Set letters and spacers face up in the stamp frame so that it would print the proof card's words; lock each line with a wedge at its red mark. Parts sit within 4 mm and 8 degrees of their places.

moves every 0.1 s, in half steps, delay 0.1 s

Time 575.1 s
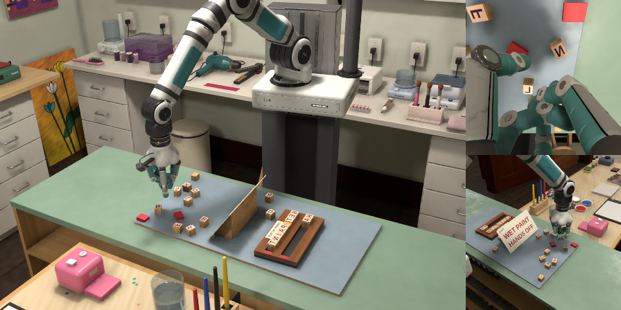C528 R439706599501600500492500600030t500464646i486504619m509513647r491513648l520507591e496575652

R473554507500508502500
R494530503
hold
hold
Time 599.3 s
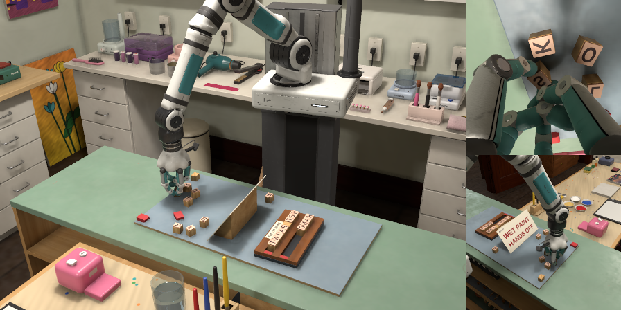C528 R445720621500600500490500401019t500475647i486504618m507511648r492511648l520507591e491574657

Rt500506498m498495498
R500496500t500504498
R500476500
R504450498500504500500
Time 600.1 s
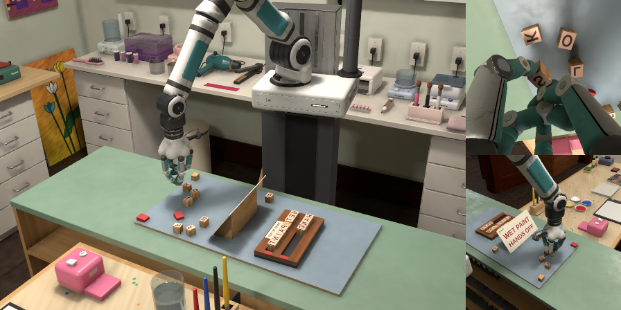C528 R449706618500600500481500402018t500474648i486504618m507511648r493511648l520507591e499566661

R602452430504548496500
R604462428504554496500
R606468428502560496500
R606474426502564496500
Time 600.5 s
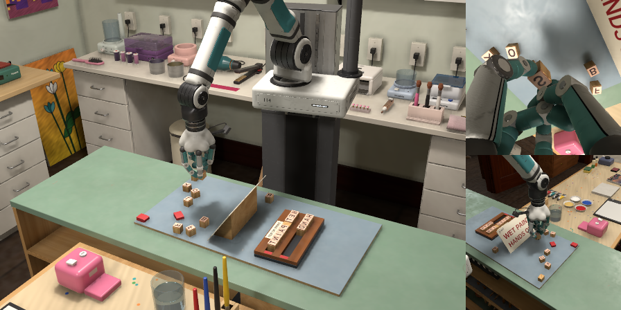C528 R470695603501600503449503414018t500474648i486504618m507511648r493511648l520507591e513560658

R608478427502568496500
R608482427503572494500
R608486427501572494500
R606490426499572494500
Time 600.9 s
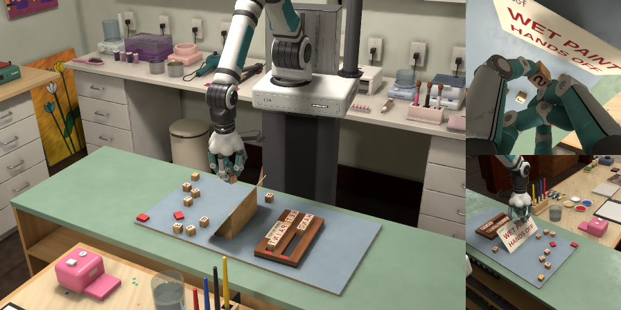C528 R493690588505600504414506449018t500474648i486504618m507511648r493511648l520507591e522559653

R608498427499570494500
R606506426499568494500
R604524428499564494500
R597540432498558496500
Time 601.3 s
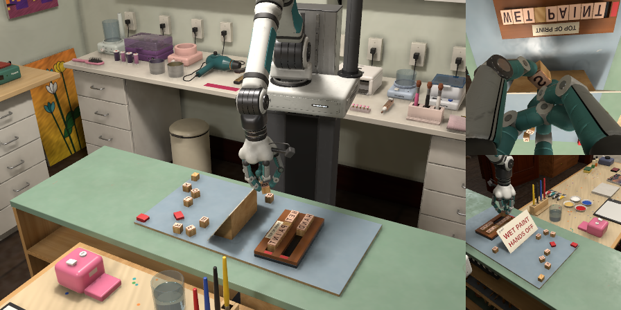C528 R519690570510600500401510503018t500474648i486504618m507511648r493511648l520507591e532563644

R582566444498552496500
R563582458498546496500
R534580477496534498500
R513562491496522498500
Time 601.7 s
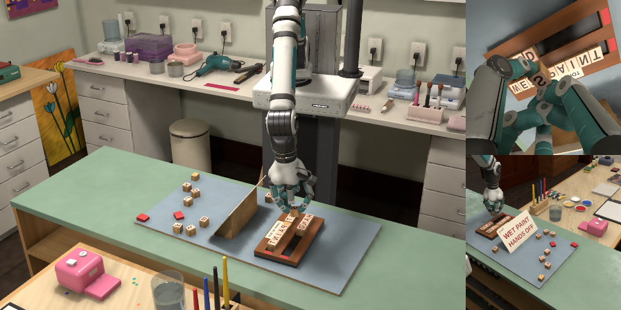C528 R534703559511599497407512535018t500474648i486504618m507511648r493511648l520507591e536571635

R500534500498512498500
hold
R498500502
hold
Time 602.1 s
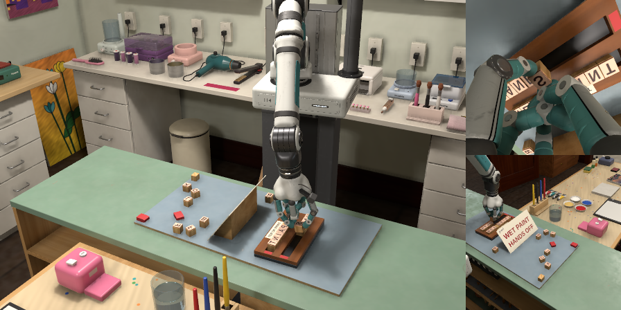C528 R536711557512599495412513545018t500474648i486504618m507511648r493511648l520507591e536575631

hold
hold
R496498504
hold
hold
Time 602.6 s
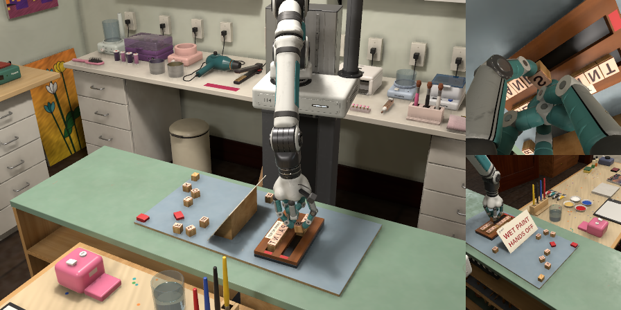C528 R536711558512599495411513545018t500474648i486504618m507511648r493511648l520507591e536575631

hold
R498508504496500502500
R497518506
R499520506498500502500
R498514502
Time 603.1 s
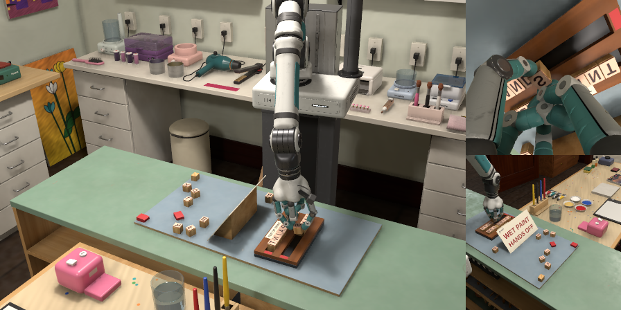C528 R535714558511599493411513544018t500474648i486504618m507511648r493511648l520507591e536576631

R496506504498500500500
R493502505500500502500
R500500504505500511500
R506502501510500519500
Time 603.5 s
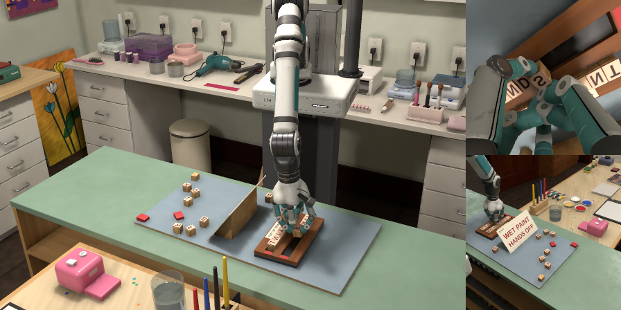C528 R535716558509599493411511545018t500474648i486504618m507510648r493510648l520507591e537577630

R510508501512500523500
R510510503512500523500
R506504503507500515500
R504498504503500506500
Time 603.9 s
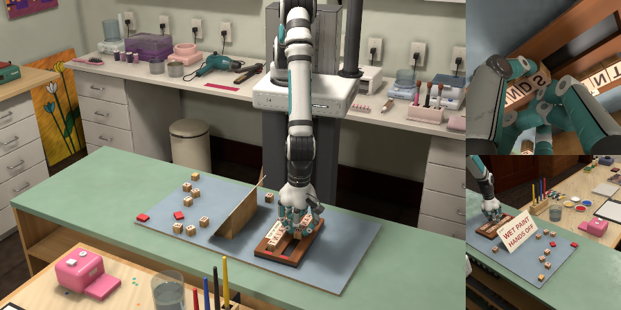C528 R536718558495600500411495545018t500474648i486504618m507510648r493510648l520507591e541580628

hold
hold
hold
Rt500495500m501502500r498502500
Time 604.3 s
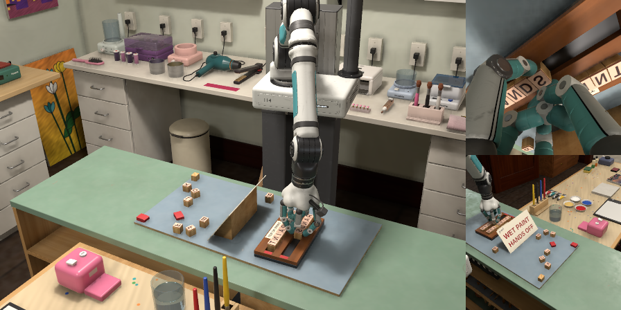C528 R536718558492600502411492545018t500474648i486504618m507510648r493510648l520507591e543580627

hold
Rm502502500
Rt500495500m501501500r498502500
Rt500495500m500499500r499501500
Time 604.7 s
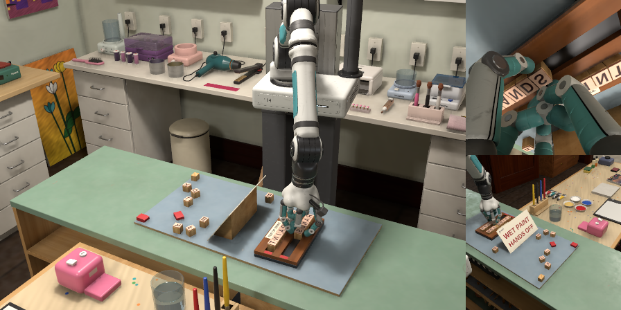C528 R537718559492600502411492545024t500470647i486504618m509512648r492512648l520507591e543580627

hold
Rt500495500r501500500
hold
Rt500495499
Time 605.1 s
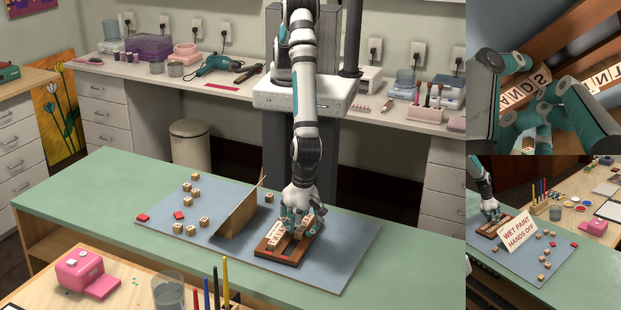C528 R537718559492600502411492545027t500465647i486504618m508511648r491513647l520507591e543580627

Rt500495500
hold
Rt500499501
R498494502500498500500t500503501
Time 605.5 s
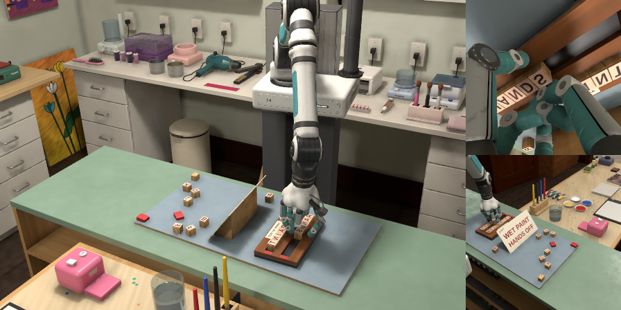C528 R537718559492600502411492545030t500460647i486504618m508511648r492513647l520507591e543580627

R498472504500492500500t500505501
R493444509498484500500t500503501
R482414522498472500500t500501499m501502500r499500499
R468400539500462498500
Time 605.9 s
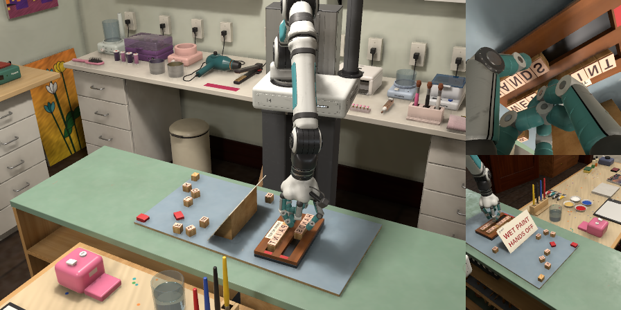C528 R535707560492600500406492534028t500464648i486504618m508511648r492513647l520507591e542573633

R448408559502456498500
R428430579502452498500m501502500
R416460592502448498500m501502500
R412482597500446498500m501502500
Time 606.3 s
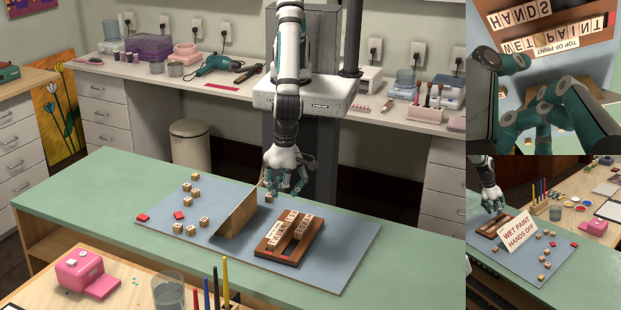C528 R523693573494600498400494504029t500464647i486504618m509513648r491513646l520507591e538562646

R411502599502446498500m501501500
R411512599502444498500m500500499
R412522597502442498500
R412526597502442498500
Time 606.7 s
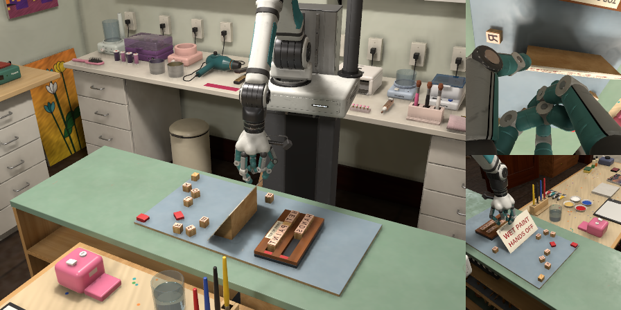C528 R505694593497600497407496465030t500464647i486504618m510514648r491513646l520507591e530555658

R414530598504444498500m500499499
R414532596504448500500
R414536596504452500500
R414536596502456500500
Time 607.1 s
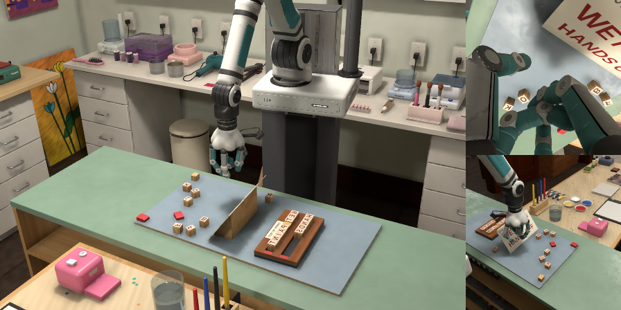C528 R486701614499600498427498431030t500464647i486504618m510513646r491513646l520507591e521554663

R414536596502462500500
R414536594504468500500
R416538590504474500500
R425538583502482502500
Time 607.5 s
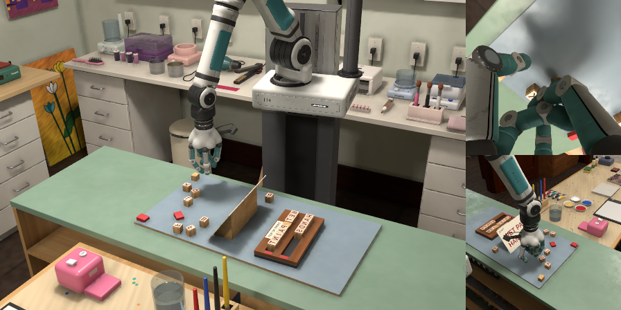C528 R468709633501600499448499415029t500464647i486504618m510513646r491513646l520507591e509557667

R443536565502490502500
R464528541502494502500
R482516518
hold
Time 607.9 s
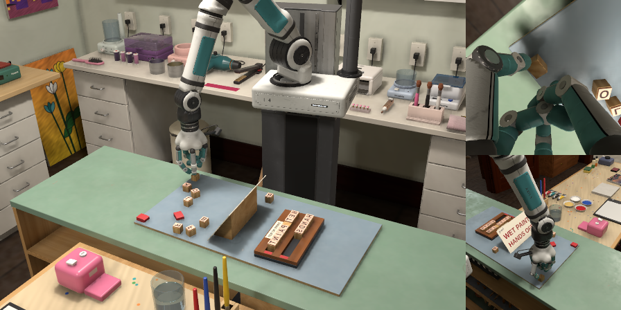C528 R458716645500600500454500411029t500464647i486504618m510513646r491513646l520507591e498562670

R500500502
hold
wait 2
R502498500
R504498500
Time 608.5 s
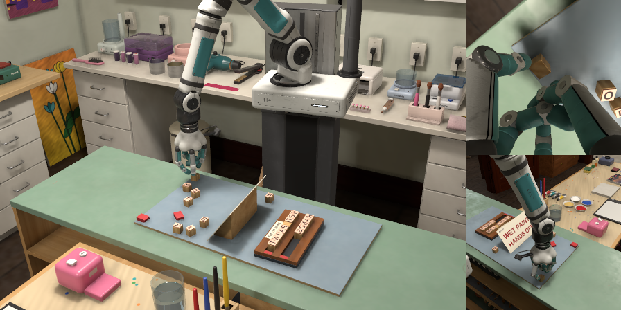C528 R457716646500600500454500411029t500464647i486504618m510513646r491513646l520507591e497563670

R504498500
hold
hold
R500510502
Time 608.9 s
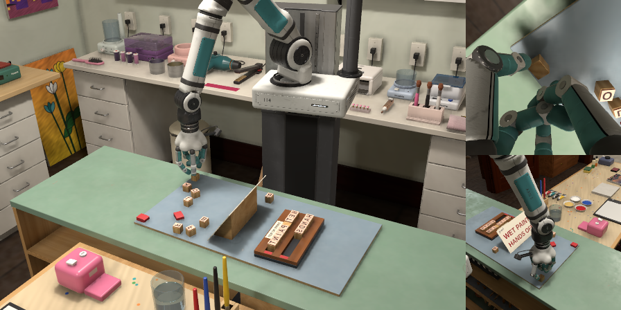C528 R458716645500600500454500411029t500464647i486504618m510513646r491513646l520507591e497563670

R500520502
R500522500
R500516500
R500508502
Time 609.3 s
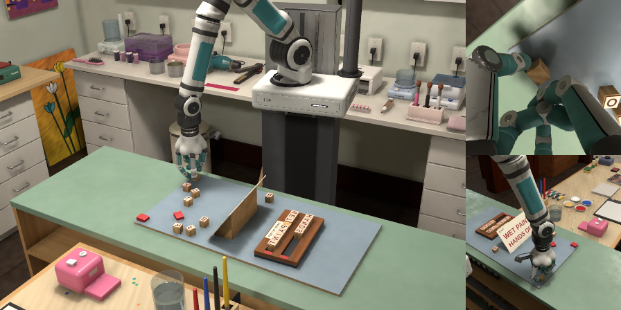C528 R457720645500600500454500411029t500464647i486504618m510513646r491513646l520507591e495565669

R502502502
hold
hold
Rt500503502m498498500r501498500
hold
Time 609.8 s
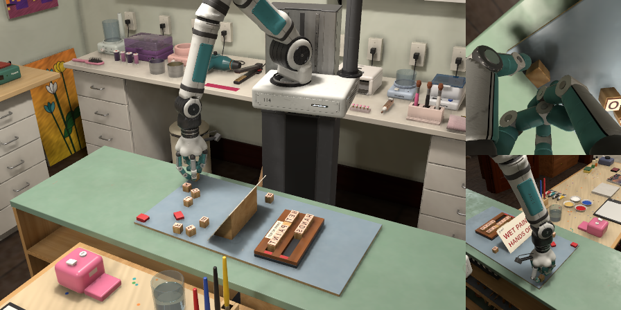C528 R457721645500600500454500411029t500464647i486504618m510513646r491512646l520507591e494566668

Rt500504501
Rt500506499m498498500r502498500
Rt500507499m498498500r502498500
Rt500507499m498498500
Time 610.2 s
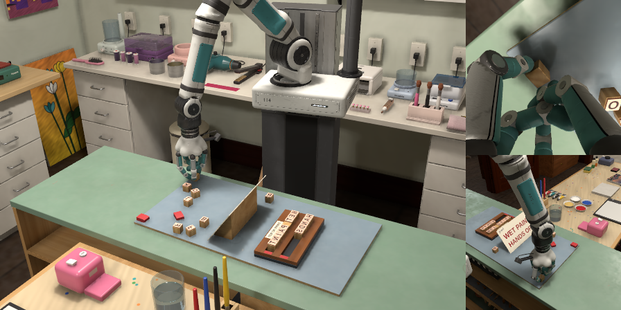C528 R457721645500600500454500411022t500469648i486504618m508511647r492511647l520507591e494566668

Rt500506499m498498500r502497500
Rt500508497m498497499r502497499
Rt500509497
Rt500509497m497496498r503495497
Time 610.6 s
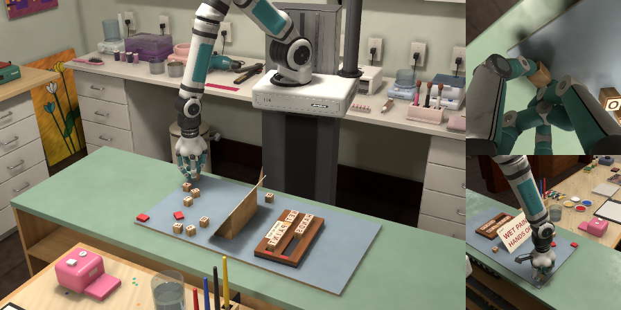C528 R457721645500600500454500411018t500474647i486504618m507510648r493510648l520507591e494566668

hold
Rt500507497
R500496502t500506498m498495498
R500476502t500505498
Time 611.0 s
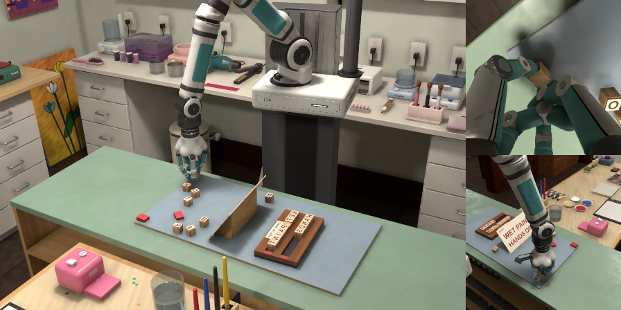C528 R458721645500600500454500411018t500474648i486504618m507510648r493510648l520507591e494566668

R504452498
R514428485500506500500
R529416469502514498500
R550424441502520498500
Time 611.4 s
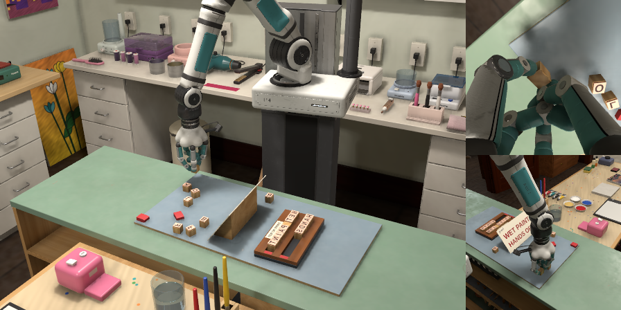C528 R459709643500600500451500413018t500474648i486504618m507510648r493510648l520507591e500560671

R566438420502522498500
R576454409502526498500
R578462405502532496500
R578470403502538496500
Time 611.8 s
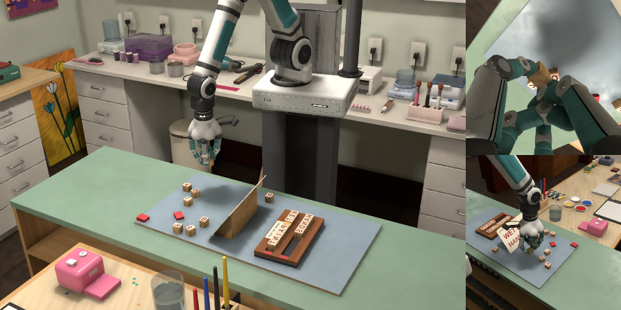C528 R473697626501600502436502423018t500474648i486504618m507510648r493510648l520507591e514554670

R578474403500542496500
R580478404500546496500
R580480402501550494500
R580484402501552494500
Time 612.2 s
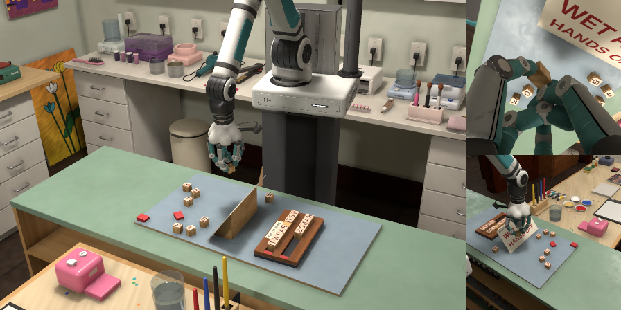C528 R490692605503600503416505447018t500474648i486504618m507510648r493510648l520507591e522554664

R580488402501554494500
R580492402498556496500
R580496402498556496500
R580504402499554494500
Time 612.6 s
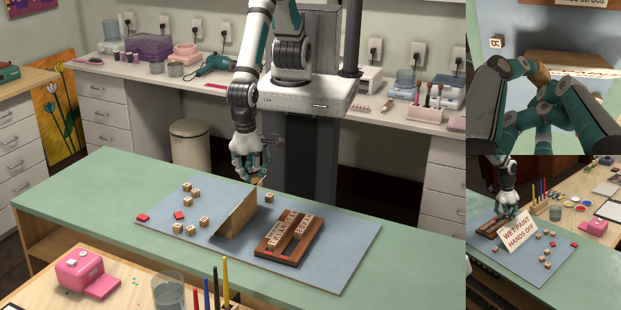C528 R508689584507600502402507483018t500474648i486504618m507510648r493510648l520507591e527557655

R580512404499552494500
R578526405498550496500
R573542411496546496500
R560566426496542496500
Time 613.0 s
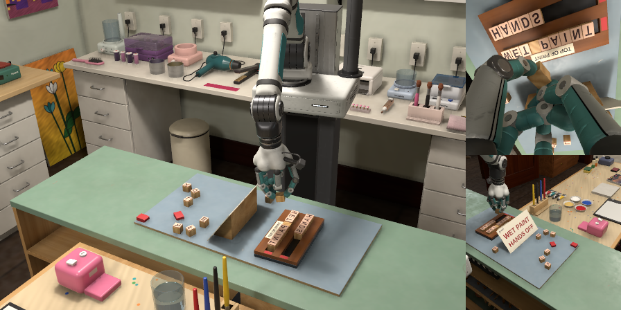C528 R525693564510599499403510521018t500474648i486504618m507510648r493510648l520507591e532564643

R544582446496536496500
R525578468496528498500
R509560489498518500500
R500534500498510500500
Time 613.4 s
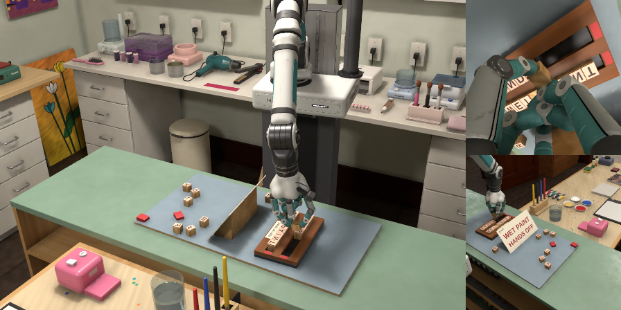C528 R533709553511599495410512543018t500474648i486504618m507510648r493510648l520507591e535576631

hold
R498500502
hold
hold
hold
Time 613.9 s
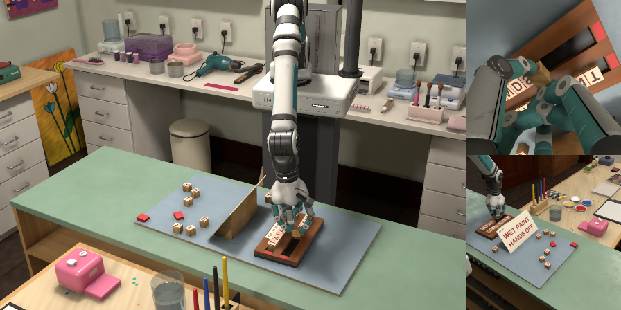C528 R533712553511599494412513545018t500474648i486504618m507510648r493510648l520507591e535578629

hold
R498498504
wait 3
R498506504
R498516504498500500500
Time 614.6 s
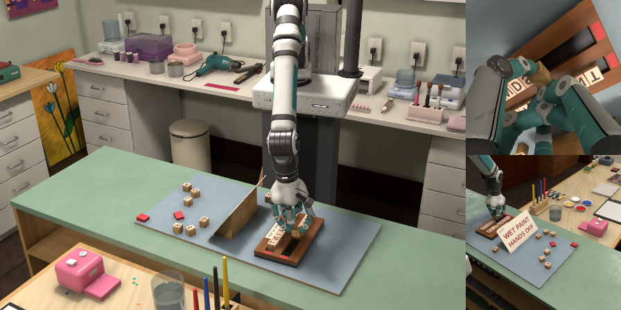C528 R533712553511599494412513545018t500474648i486504618m507510648r493510648l520507591e535578629

R498518504
R498514504
R496506504
R495502506
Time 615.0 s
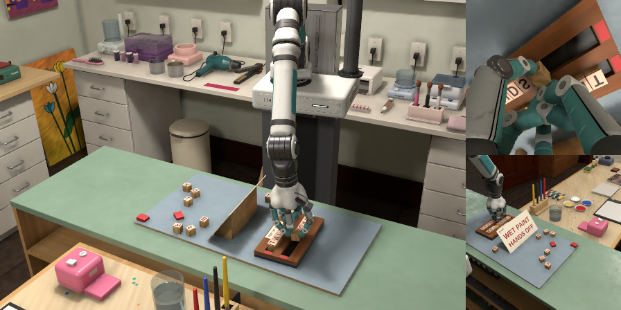C528 R533716553511599494412513545018t500474648i486504618m507510648r493510648l520507591e535580628

R500500504505500511500
R506502503510500519500
R510506501514500524500
R508506501512500523500
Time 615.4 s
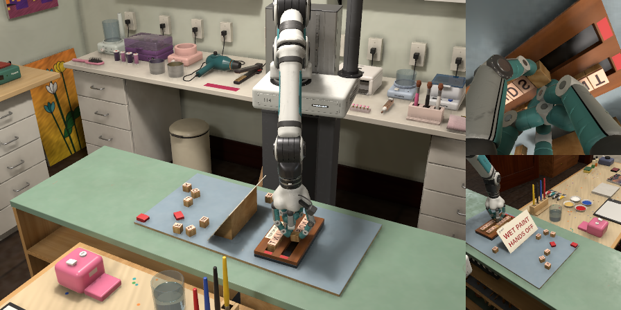C528 R533717554502600498411503545018t500473648i486504618m507510648r493510647l520507591e537581627

R506504503506500517500
R504500504
hold
hold
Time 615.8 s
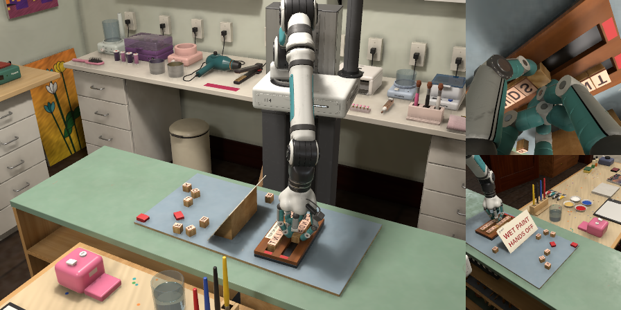C528 R534718554493600503411492545018t500474648i486504618m507510648r493510647l520507591e541583625

hold
Rt500495500m502502500r498502500
hold
hold
Rt500495500m501502500r498502500
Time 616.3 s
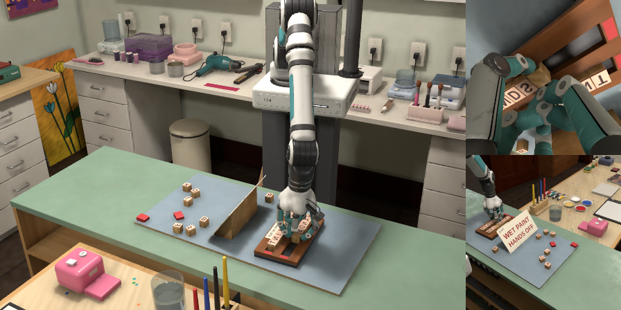C528 R534718554493600503411493545022t500470648i486504618m508511648r492511647l520507591e541583625

Rm500501500r500501500
Rt500495500
Rt500495500
hold
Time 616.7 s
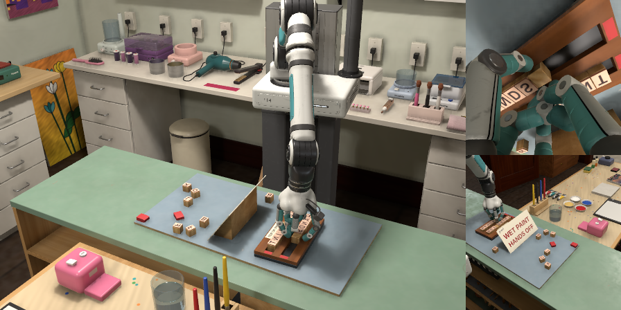C528 R534718554493600503411493545027t500466647i486504618m509512648r491512647l520507591e541583625

Rt500495499
Rt500495499
Rt500494500
Rt500499501
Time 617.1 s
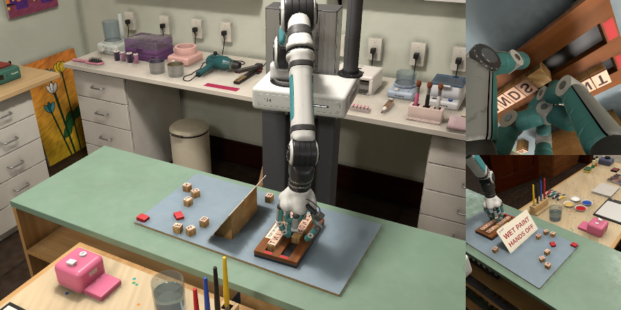C528 R534718554493600503411493545030t500461646i486504618m509512648r492512647l520507591e541583625

R500494502t500502501m501501500r499500500
R500474504500498500500t500505501
R495450506500494500500t500504500
R480422518500486500500
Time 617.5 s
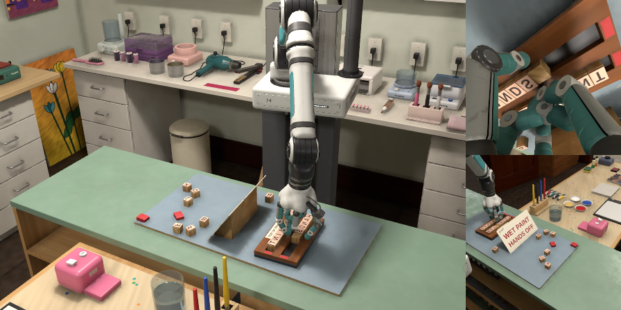C528 R534714554493600503411492544030t500463648i486504618m509513648r491512647l520507591e541582626

R462406534500476498500t500500499r500501499
R438414556500470498500
R416436572500466498500
R403460583500464498500
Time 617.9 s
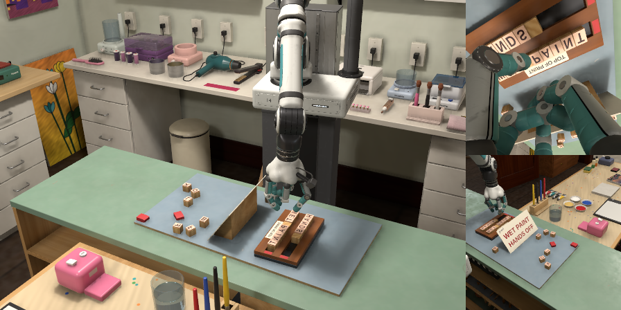C528 R525697562493600501404493527030t500463647i486504618m510513648r491513646l520507591e538569637

R401476586500462498500
R400490588502460498500
R398500588502458496500
R398506588502456496500
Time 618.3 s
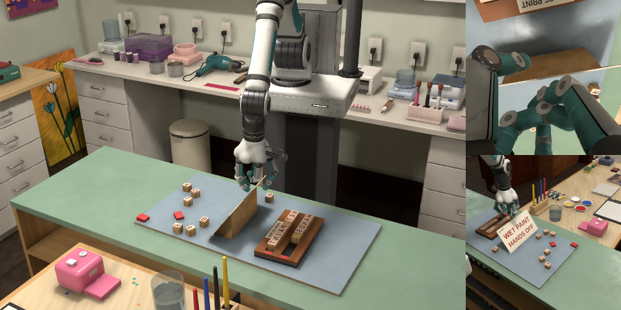C528 R504693580495600499400495499030t500463647i486504618m510513648r491513646l520507591e530560650

R398510588500458498500
R398516588500460498500
R399522586502462498500
R401530584502466500500
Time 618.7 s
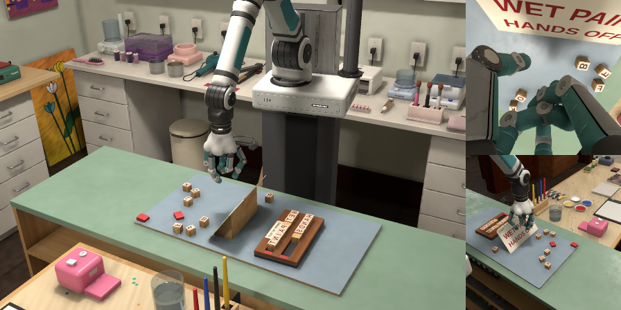C528 R482696599499600499405498469030t500463647i486504618m510513648r491513646l520507591e520558657

R405540583502472500500
R416556576502476500500
R429568561502480500500
R456566540502484500500
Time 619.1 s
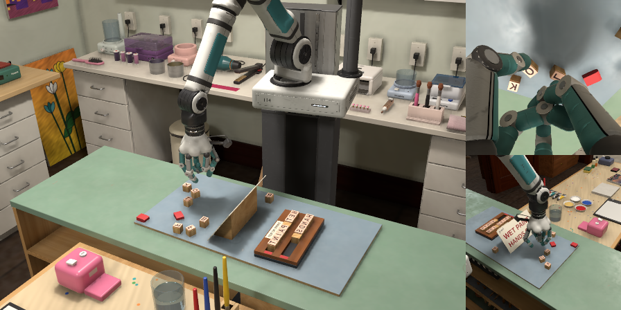C528 R463706615500600499413500451030t500463647i486504618m510513648r491513646l520507591e508561660

R480554518502488500500
R495530508
R500510502
hold
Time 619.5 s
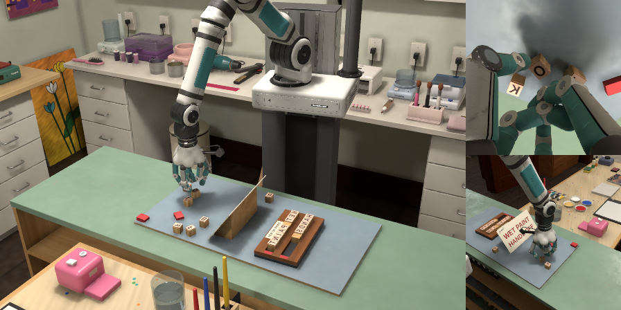C528 R458716619500600501416501445030t500463647i486504618m510513648r491513646l520507591e499568657

hold
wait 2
R502498500
hold
R502498500
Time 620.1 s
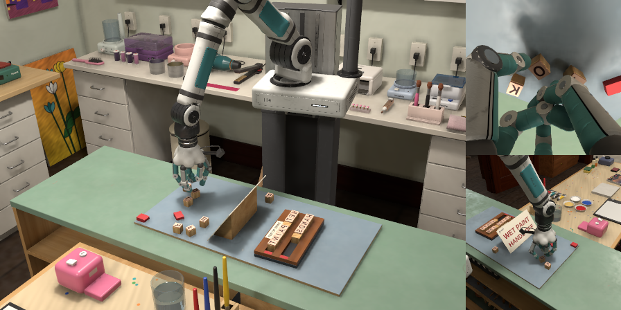C528 R458716619500600501416500445030t500463647i486504618m510513648r491513646l520507591e499568657

hold
hold
R502508502
R502518502500498500500
R502520502
